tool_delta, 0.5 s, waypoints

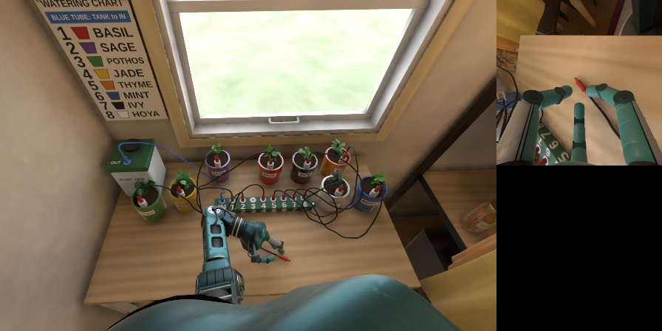R 90 805 274, 66 72 -20, -69 69 21, 27, tips 0 -22 152, 19 11 152, -19 11 153. Base. Head -40 52. Camera 855, 0 78 62, 100 0 0

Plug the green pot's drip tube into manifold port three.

R500509509500500500501t500500500i500499500m500500500 B500500500 E500500
